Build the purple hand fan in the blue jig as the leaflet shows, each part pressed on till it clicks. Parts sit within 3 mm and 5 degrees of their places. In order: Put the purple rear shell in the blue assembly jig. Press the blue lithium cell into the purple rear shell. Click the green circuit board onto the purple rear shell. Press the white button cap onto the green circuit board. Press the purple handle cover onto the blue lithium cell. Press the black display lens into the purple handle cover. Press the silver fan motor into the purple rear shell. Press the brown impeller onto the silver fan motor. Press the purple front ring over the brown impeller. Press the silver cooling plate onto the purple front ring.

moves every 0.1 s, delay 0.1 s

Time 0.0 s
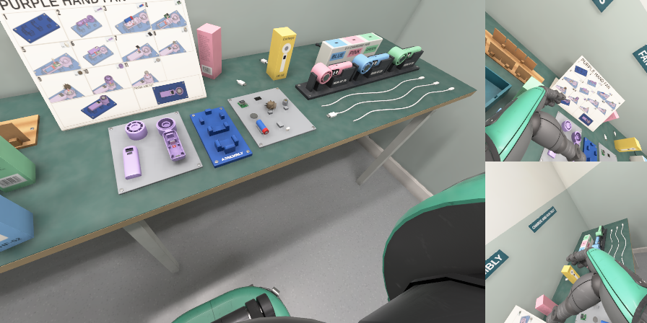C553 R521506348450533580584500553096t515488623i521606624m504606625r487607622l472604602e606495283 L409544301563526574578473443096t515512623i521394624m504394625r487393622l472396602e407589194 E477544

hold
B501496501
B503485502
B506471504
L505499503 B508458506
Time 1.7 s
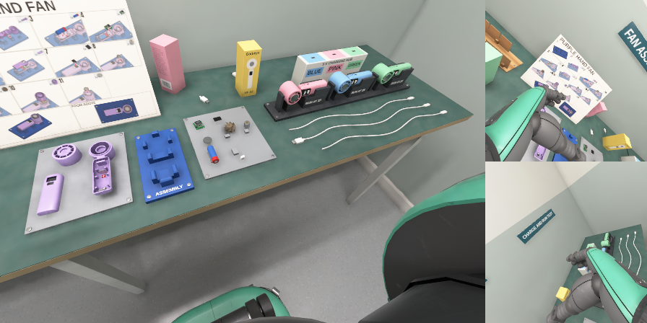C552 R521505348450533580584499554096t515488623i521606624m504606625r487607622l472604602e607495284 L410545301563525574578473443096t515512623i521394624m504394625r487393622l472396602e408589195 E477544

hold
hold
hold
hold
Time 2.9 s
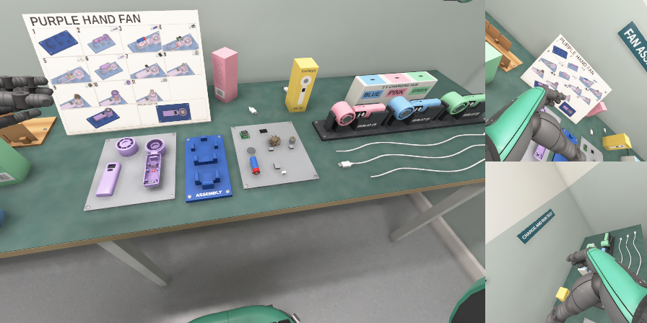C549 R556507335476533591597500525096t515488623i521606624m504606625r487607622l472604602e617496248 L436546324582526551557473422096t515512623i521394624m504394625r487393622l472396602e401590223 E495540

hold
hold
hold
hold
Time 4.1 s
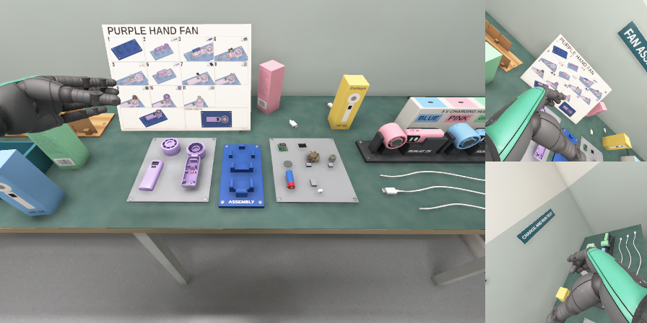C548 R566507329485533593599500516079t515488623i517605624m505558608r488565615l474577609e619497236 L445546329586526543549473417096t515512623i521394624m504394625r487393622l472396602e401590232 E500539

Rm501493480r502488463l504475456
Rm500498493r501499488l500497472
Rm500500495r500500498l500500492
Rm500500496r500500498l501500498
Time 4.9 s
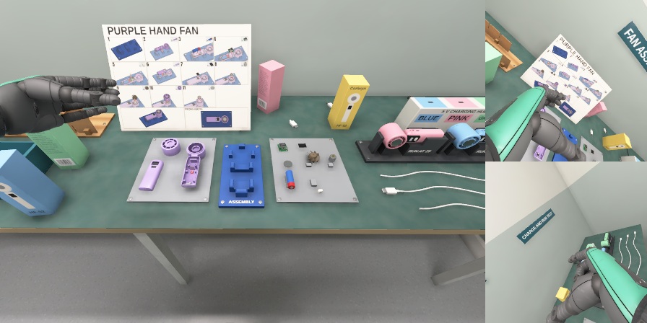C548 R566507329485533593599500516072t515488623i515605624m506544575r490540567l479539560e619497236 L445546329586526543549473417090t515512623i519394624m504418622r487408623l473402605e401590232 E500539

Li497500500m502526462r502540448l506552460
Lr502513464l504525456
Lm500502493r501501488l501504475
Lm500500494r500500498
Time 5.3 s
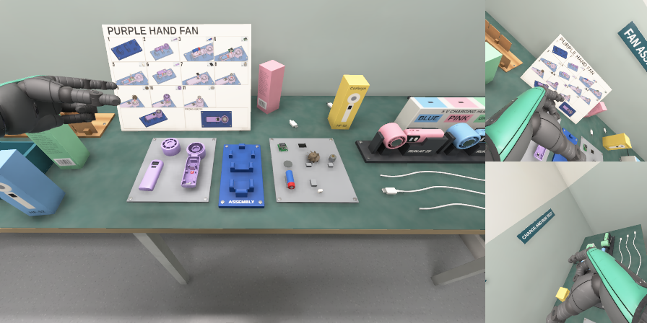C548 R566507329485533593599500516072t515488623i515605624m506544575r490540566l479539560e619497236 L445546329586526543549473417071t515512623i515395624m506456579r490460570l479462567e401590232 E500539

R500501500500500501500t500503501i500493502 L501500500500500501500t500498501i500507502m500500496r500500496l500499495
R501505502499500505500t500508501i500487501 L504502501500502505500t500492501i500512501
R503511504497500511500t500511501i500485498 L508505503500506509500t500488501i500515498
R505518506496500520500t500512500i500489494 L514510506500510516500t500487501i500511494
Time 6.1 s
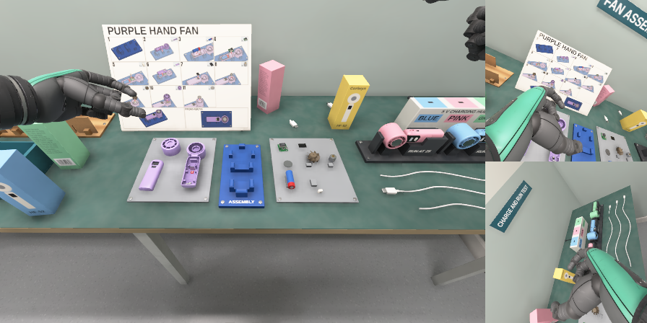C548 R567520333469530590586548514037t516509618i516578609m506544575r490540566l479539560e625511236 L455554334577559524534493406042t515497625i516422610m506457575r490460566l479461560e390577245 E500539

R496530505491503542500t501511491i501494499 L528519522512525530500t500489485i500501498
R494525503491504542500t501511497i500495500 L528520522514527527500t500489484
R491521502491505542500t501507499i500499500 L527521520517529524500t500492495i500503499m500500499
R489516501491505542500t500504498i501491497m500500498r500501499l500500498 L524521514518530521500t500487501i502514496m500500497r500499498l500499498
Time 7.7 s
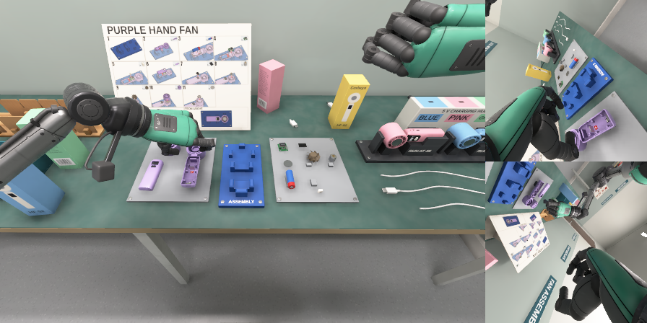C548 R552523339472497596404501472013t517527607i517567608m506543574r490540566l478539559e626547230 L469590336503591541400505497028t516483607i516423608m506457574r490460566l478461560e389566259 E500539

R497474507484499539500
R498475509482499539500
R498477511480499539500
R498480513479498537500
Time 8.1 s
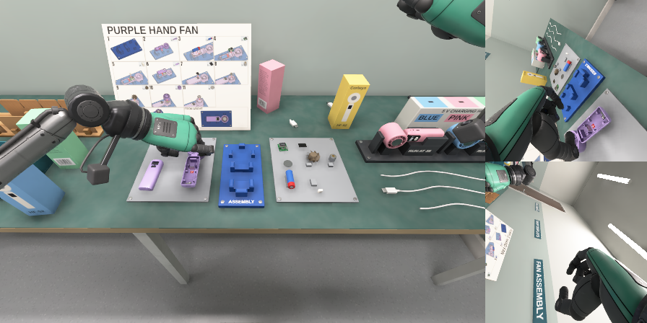C548 R551513342471505596422441480013t517527607i517567608m506543574r490540566l478539559e624553236 L469590336503591542400503501028t516483607i516423608m506457574r490460566l478461560e389566259 E500539

R498484514478498536500
R498490515475499535500
R498496516473500533500
R498503517471501531500
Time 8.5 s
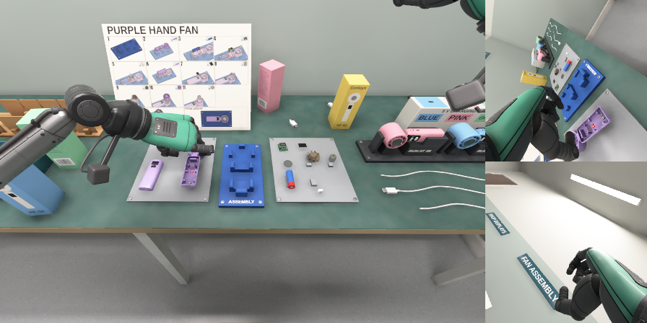C548 R550508349462521590465407507013t517527607i517567608m506543574r490540566l478539559e623552243 L469590336503591542400503501028t516483607i516423608m506457574r490460566l478461560e389566259 E500539

R498510518469502529500
R498519517467503528500e499488513
R499526515466505526500
R499533512465507524500
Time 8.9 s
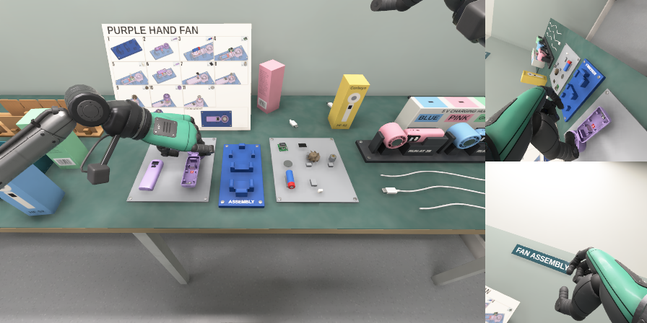C548 R548515356451542576507414551013t517527607i517567608m506543574r490540566l478539559e622549249 L469590336503591542400503501028t516483607i516423608m506457574r490460566l478461560e389566259 E500539

R497539509464508522500
R495544506463510520500
R494549502462511518500
R492553497462513516500
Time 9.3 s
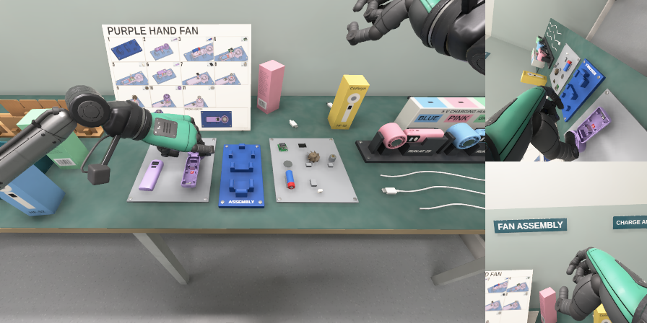C548 R546533359442560556539460583013t517527607i517567608m506543574r490540566l478539559e618553257 L469591336503591542400503501028t516483607i516423608m506457574r490460566l478461560e389566259 E500539

R491556492462515513500e483510523
R489557487462517508500e481509525
R488556482463519504500e478510526
R489556477464521499500e475510527
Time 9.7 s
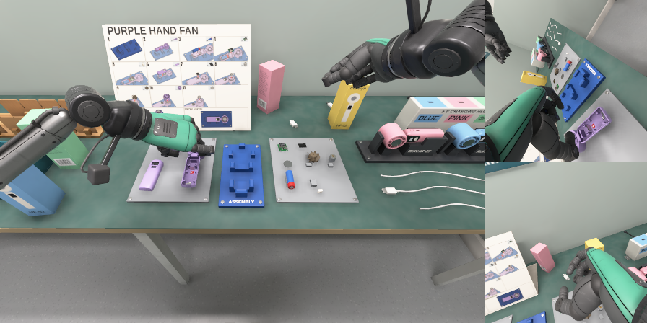C548 R542558353440574532561516578013t517527607i517567608m506543574r490540566l478539559e610558267 L469590336503591542400503501028t516483607i516423608m506457574r490460566l478461560e389566259 E500539

R491553473466522494500
R495542474472521489500e475503524
R499533476478519485500e482492522
R500528477482518484500e489476522
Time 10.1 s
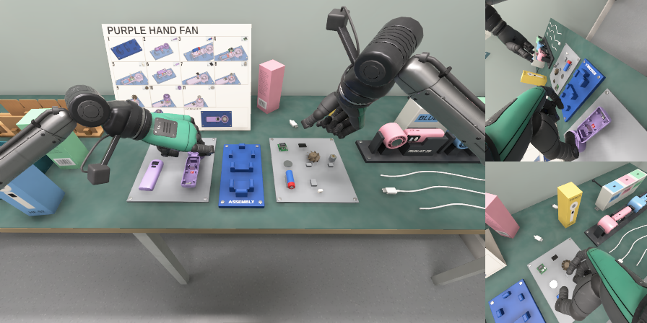C548 R539580341455588512583537541013t517527607i517567608m506543574r490540566l478539559e600559277 L469591336503591542400503501028t516483607i516423608m506457574r490460566l478461560e389566258 E500539

R501524479485517482500e494457523
R504517481489516480500e491443524
R507512483492515479500e483441523
R507508488495511484500e483458516
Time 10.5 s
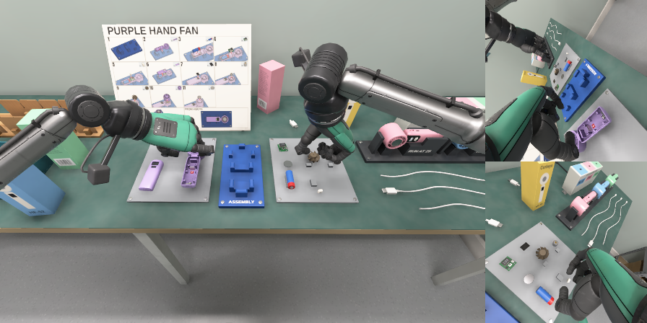C548 R541589332483598502598517513013t517527607i517567608m506543574r490540566l478539559e595538286 L469590336503591542400503501028t516483607i516423608m506457574r490460566l478461560e389566258 E500539

R505503495497505492500e491481507
hold
hold
hold
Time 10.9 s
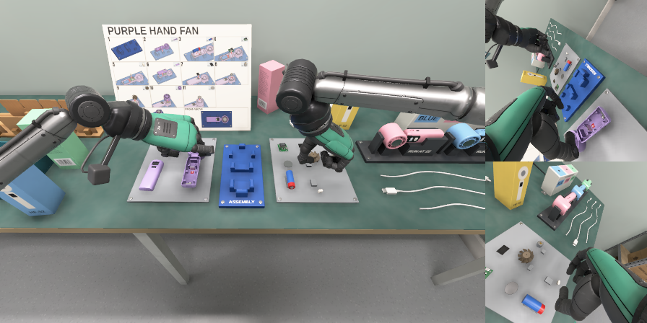C548 R543590330494600500600506505013t517527607i517567608m506543574r490540566l478539559e593533288 L469591336503591542400503501028t516483607i516423608m506457574r490460566l478461560e389566259 E500539

hold
hold
R499500499
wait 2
R500499500500501499500
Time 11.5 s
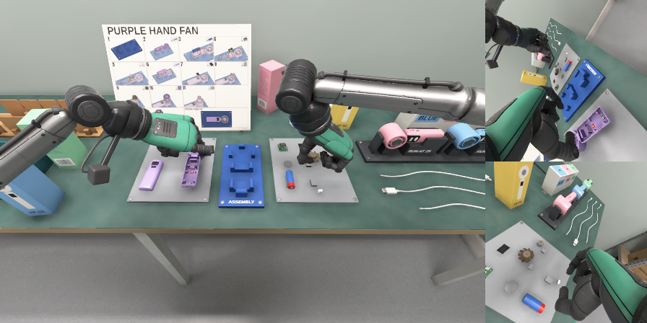C548 R543590330493600500600507505013t517527607i517567608m506543574r490540566l478539559e593533288 L469591336503591542400503501028t516483607i516423608m506457574r490460566l478461560e389566259 E500539

R501500497500503494500e492487505
R502501494500505490500e485476508
R502500496500504492500e488483506
R501499499500502497500e495494502
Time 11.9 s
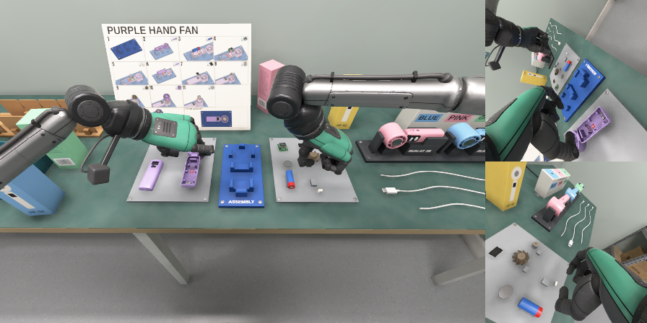C548 R544590328503600500600497500013t517527607i517567608m506543574r490540566l478539559e589527291 L469590336503591542400503501028t516483607i516423608m506457574r490460566l478461560e389566259 E500539

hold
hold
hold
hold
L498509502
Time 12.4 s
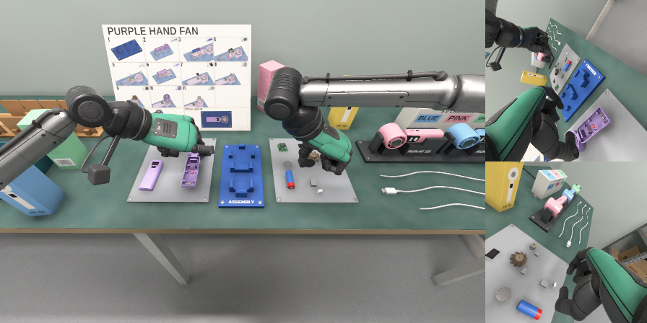C548 R544591328504600500600496500013t517527607i517567608m506543574r490540566l478539559e589527291 L469591336503591542400503501028t516483607i516423608m506457574r490460566l478461560e389567259 E500539

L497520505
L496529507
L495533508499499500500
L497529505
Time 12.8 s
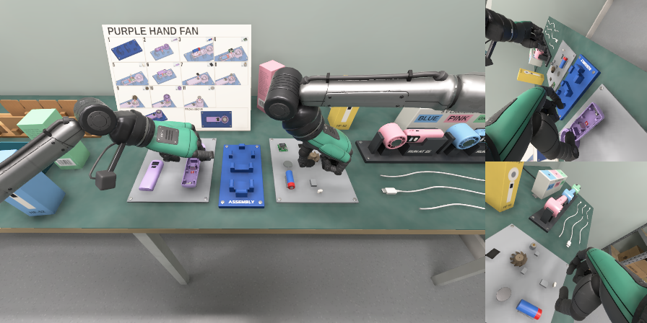C548 R544591328504600500600496500013t517527607i517567608m506543574r490540566l478539559e589527291 L467600338503591542400503501028t516483607i516423608m506457574r490460566l478461560e390570257 E500539

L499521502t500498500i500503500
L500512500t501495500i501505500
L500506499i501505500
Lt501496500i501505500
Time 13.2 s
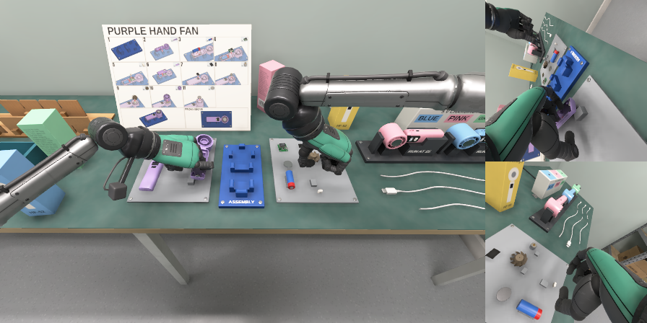C548 R544591328504600500600496500013t517527607i517567608m506543574r490540566l478539559e589527291 L467608339503591541400503500024t516480607i517427608m506457574r490460566l478461560e391571256 E500539

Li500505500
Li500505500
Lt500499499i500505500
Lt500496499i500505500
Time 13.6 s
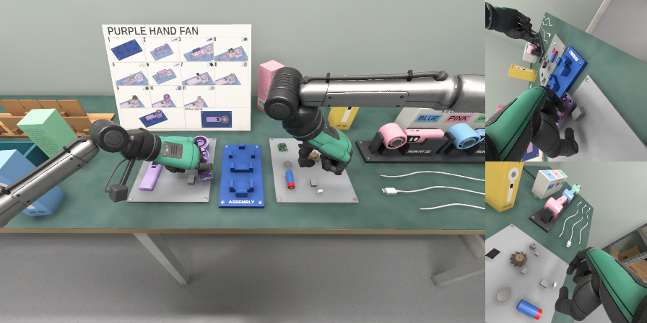C548 R544591328504600500600496500013t517527607i517567608m506543574r490540566l478539559e589527291 L467609339503591541400503500017t517477607i517433608m506457574r490460566l478461560e391572256 E500539

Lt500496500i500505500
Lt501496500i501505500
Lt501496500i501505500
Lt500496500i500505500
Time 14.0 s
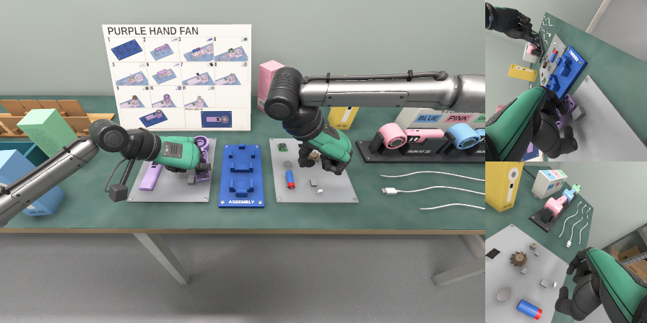C548 R544591328504600500600496500013t517527607i517567608m506543574r490540566l478539559e589527291 L467608339503591541400503500010t517473606i518439608m506457574r490460566l478461560e391571256 E500539

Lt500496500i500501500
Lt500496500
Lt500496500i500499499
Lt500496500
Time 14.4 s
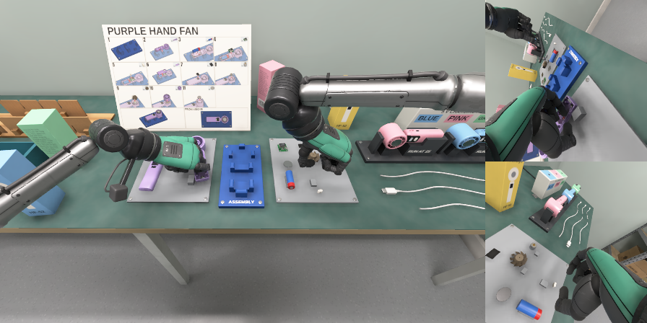C548 R544591328504600500600496500013t517527607i517567608m506543574r490540566l478539559e589527291 L467608339503591541400503500004t518468606i518440608m506457574r490460566l478461560e391571256 E500539

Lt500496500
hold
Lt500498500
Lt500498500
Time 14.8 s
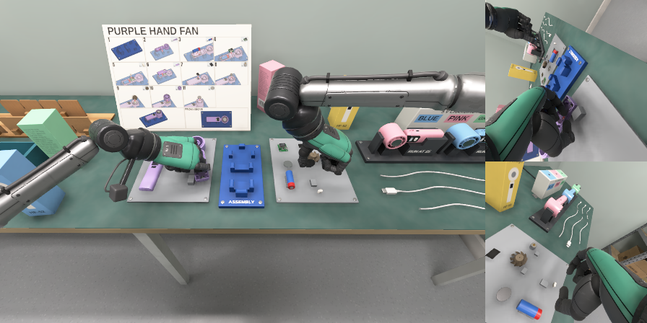C548 R544591328504600500600496500013t517527607i517567608m506543574r490540566l478539559e589527291 L467608339503591541400503500000t518463607i518440607m506456574r490460566l478461560e391571256 E500539

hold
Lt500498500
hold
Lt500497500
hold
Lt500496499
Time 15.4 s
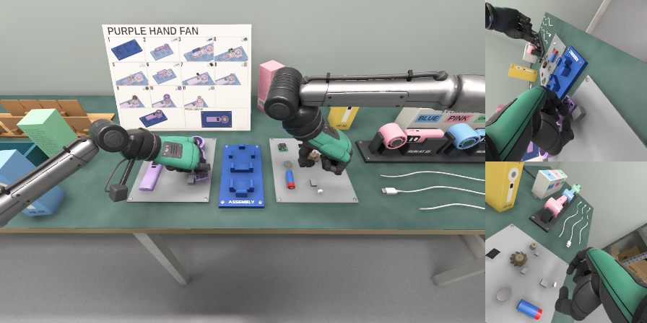C548 R544591328504600500600496500013t517527607i517567608m506543574r490540566l478539559e589527291 L467608339503591541400503500000t518459607i518440607m506456574r490460566l478461560e391571256 E500539

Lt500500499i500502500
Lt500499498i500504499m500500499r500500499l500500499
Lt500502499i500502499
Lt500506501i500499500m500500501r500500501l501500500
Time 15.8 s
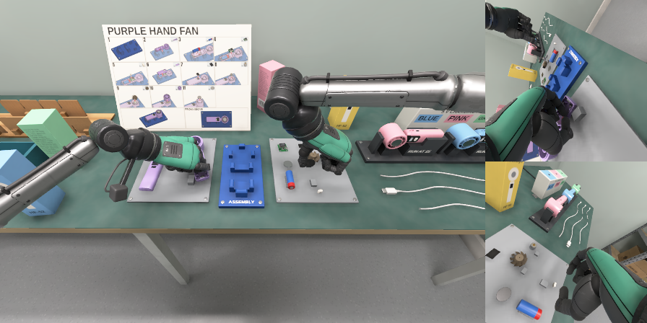C548 R544591328504600500600496500013t517527607i517567608m506543574r490540566l478539559e589527291 L467608339503591541400503500000t518458605i518442607m506457573r490460565l478461559e391571256 E500539

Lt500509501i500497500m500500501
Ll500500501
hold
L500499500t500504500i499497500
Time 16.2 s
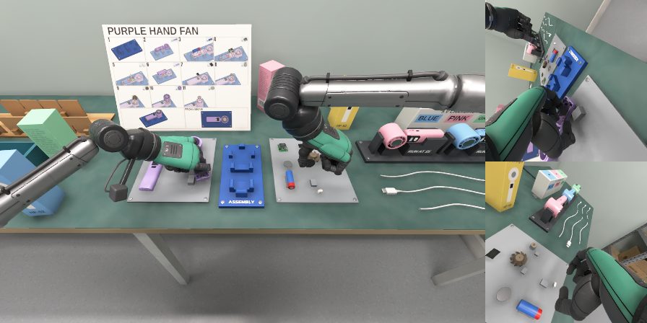C548 R544591328504600500600496500013t517527607i517567608m506543574r490540566l478539559e589527291 L467608339503591541400503500004t518467606i518439607m506457574r490460566l479461560e391571256 E500539

L500496500t500509501i499492500
L501492500t499513501i498487500
L503489503501496499500t498513502i498488500
L505488507501491500500t498508500
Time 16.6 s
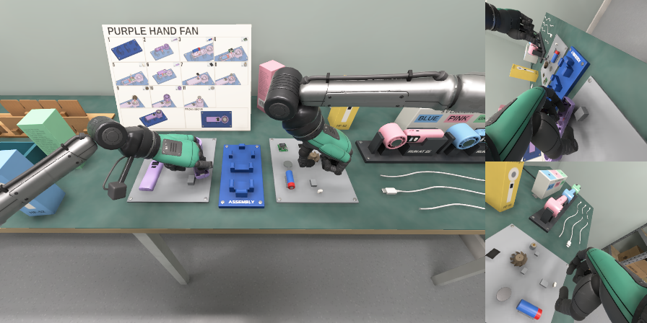C548 R544591328504600500600496500013t517527607i517567608m506543574r490540566l478539559e589527291 L467606339503591541400503499020t517478607i517428608m506457574r490460566l478461560e391571256 E500539

L507492509501486500500
L507497510501483500500t500501499i500499500
L507499510501486500500
L507499509501491500500
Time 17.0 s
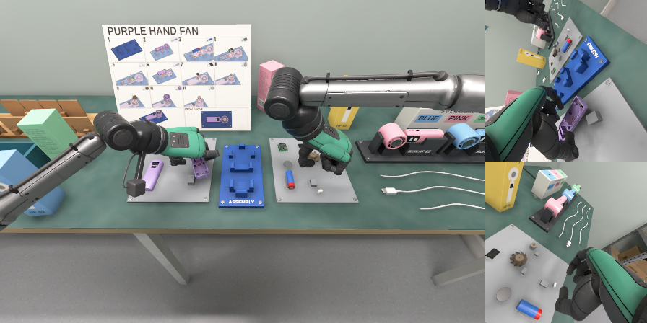C548 R544591328504600500600496500013t517527607i517567608m506543574r490540566l478539559e589527291 L470604344494591542403504477028t516483607i516423608m506457574r490460566l478461560e394573259 E500539

hold
L501500501500498500500
hold
hold
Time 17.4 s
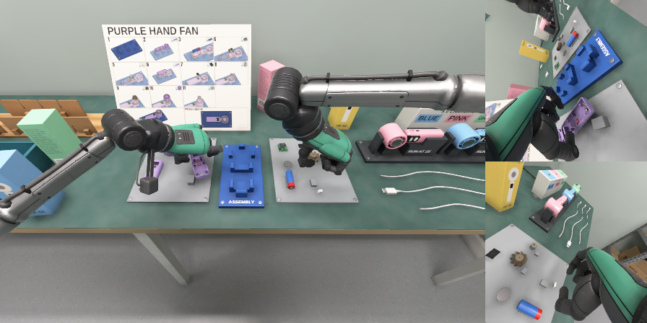C548 R544591328504600500600496500013t517527607i517567608m506543574r490540566l478539559e589527291 L471604345492590542404504472028t516483607i516423608m506457574r490460566l478461560e395574260 E500539

L499502501501497500500
L498504502501494501500
L498508501500495501500
L499512500500497500500t500498500i500503500
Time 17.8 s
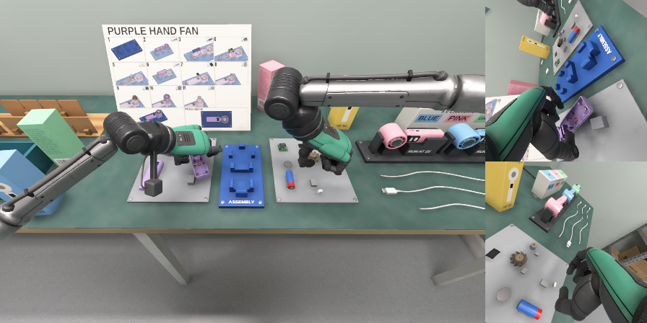C548 R544591328504600500600496500013t517527607i517567608m506543574r490540566l478539559e589527291 L470606346488590542406503467028t516483607i516423608m506457574r490460566l478461560e396575259 E500539

L500510500t501495500i501505500
L500505500i501505500
Lt501496500i501505500
Li500505500
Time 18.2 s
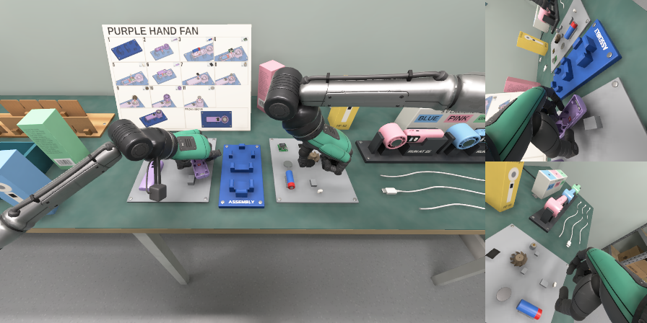C548 R544591328504600500600496500013t517527607i517567608m506543574r490540566l478539559e589527291 L470609346488590542406504466020t517478607i517429608m506457574r490460566l478461560e396576258 E500539

Lt500501500i499500500
Lt499499499i500503499m500500499r500500499l501500499
L500500500t500493498i501507497m500500497r500500497l501500497
Lt501490497i502511496
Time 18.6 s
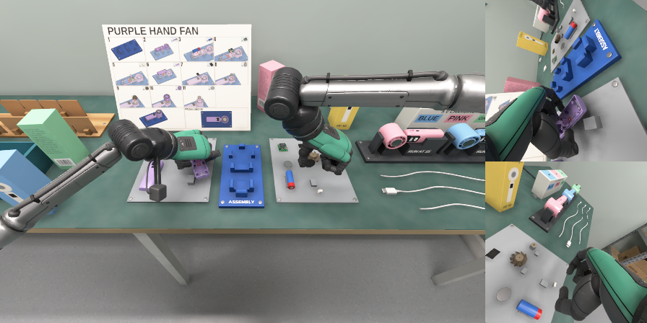C548 R544591328504600500600496500013t517527607i517567608m506543574r490540566l478539559e589527291 L470609346488590542406504466019t516478606i517431607m506457573r490460565l479461559e396576258 E500539

Lm500500497r500500497l501500497
Lt501488497i502512496m500500497r500500497
Lm500500497l500500498
Lm500500497r500500497l500500498
L500499500t501488496m500500497l500500498
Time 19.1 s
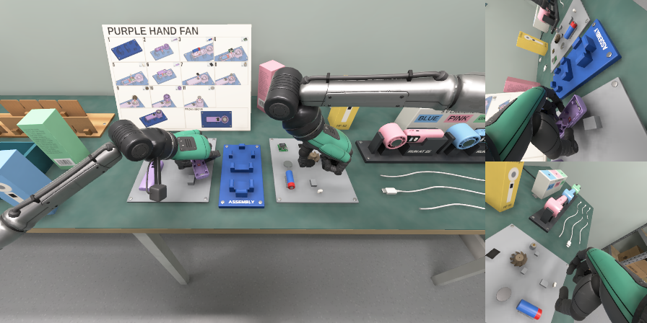C548 R544591328504600500600496500013t517527607i517567608m506543574r490540566l478539559e589527291 L470609346488590542406504466017t517477607i517432608m506456568r491460561l479460555e396576258 E500539

L500495500m500500497r500500497l500499498
L500491500
L500484499m500499497r499499498l500499498
L503479498
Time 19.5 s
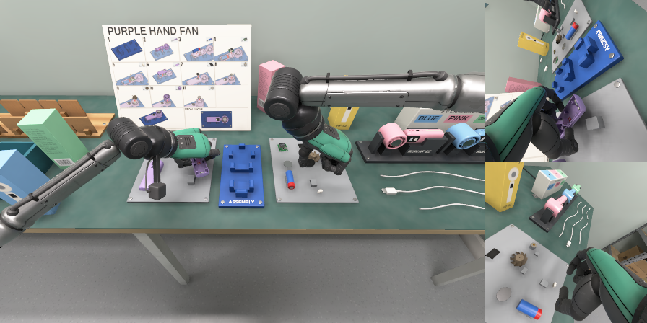C548 R544591328504600500600496500013t517527607i517567608m506543574r490540566l478539559e589527291 L470606346488590542406504466017t517477607i517432608m506456565r491460558l479460553e395575259 E500539

L516478495500503500500
L530481491500508500500m500499499r500499499l500499499
L539488487500515500500
L542495486500520500500
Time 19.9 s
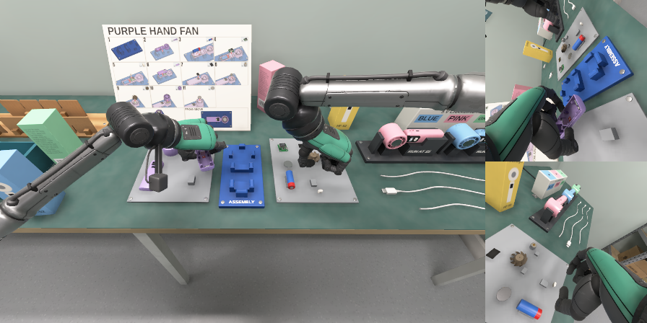C548 R544591328504600500600496500013t517527607i517567608m506543574r490540566l478539559e589527291 L479597343492590543404504474018t517477607i517432608m506455563r490459557l478459551e400575265 E500539

L541499486500520500500r500498499
L537500488500515500500
L528500491500509500500
L519499493
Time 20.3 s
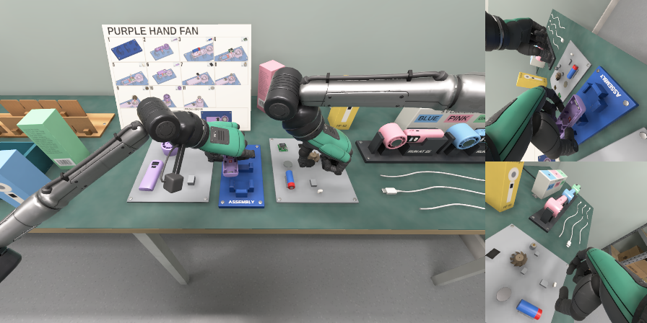C548 R544591328504600500600496500013t517527607i517567608m506543574r490540566l478539559e589527291 L496597338502590544400503499018t517477607i517432608m506455562r490457556l478458551e407576271 E500539

L510500496
hold
hold
L499499500
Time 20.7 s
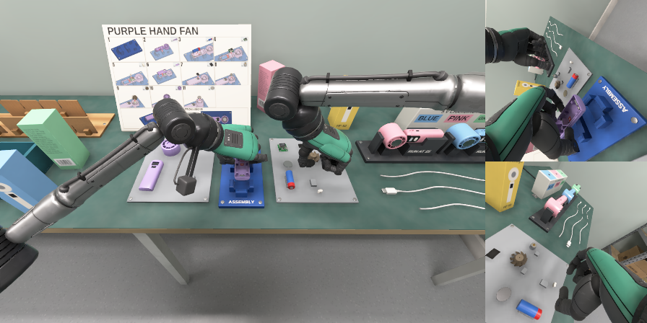C548 R544591328504600500600496500013t517527607i517567608m506543574r490540566l478539559e589527291 L500597337503590544400503500018t517477607i517432608m506455562r490457556l478458551e409576271 E500539

hold
L500499500500501500500
L500503500501501500500
L499510499503501499500
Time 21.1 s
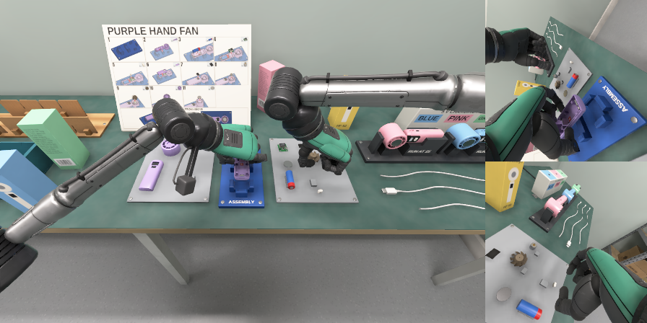C548 R544591328504600500600496500013t517527607i517567608m506543574r490540566l478539559e589527291 L500597337504590544400503501018t517477607i517432608m506455562r490457556l478458551e409577271 E500539

L499516499
L499519499502500500500
L500517500
L500513500
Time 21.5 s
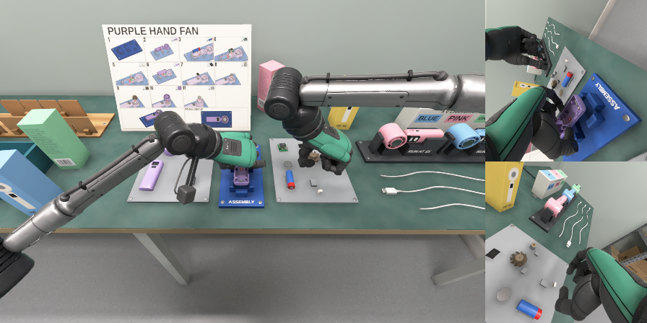C548 R544591328504600500600496500013t517527607i517567608m506543574r490540566l478539559e589527291 L499604336504588547400504502018t517477607i517432608m506455562r490457556l478458551e408579268 E500539

L500508500
hold
hold
hold
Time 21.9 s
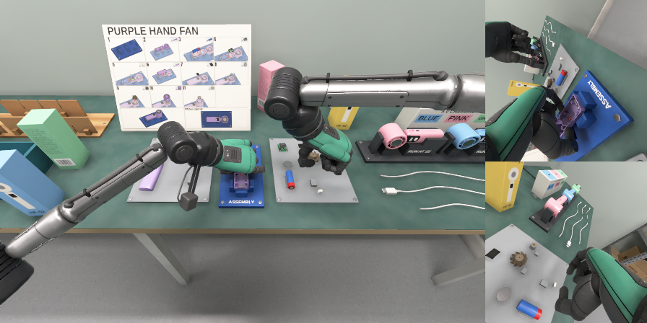C548 R544591328504600500600496500013t517527607i517567608m506543574r490540566l478539559e589527291 L499607337504588547400504502019t518477607i517431608m506455562r490457556l478458551e408579267 E500539

Lt500494498i501506498
Lt501500500i500501500
Lt500501500i500499500
Lt500502500i500499500
Lt500503500i500499500
Lt500503500i500498500
Lt499503500i499497500
Lt500501500
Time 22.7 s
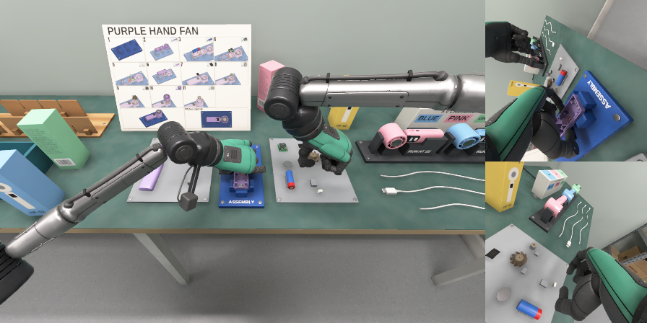C548 R544591328504600500600496500013t517527607i517567608m506543574r490540566l478539559e589527291 L499607337504588547400504502024t517481607i517428608m506455562r490457556l478458551e408579267 E500539

Lt499501500i499497500m500501505r500501502l500501501
Lm500501506r500502506l501502505
Li500498499m500500506r500502504l500502504
Lm500500506r500503504l501502504
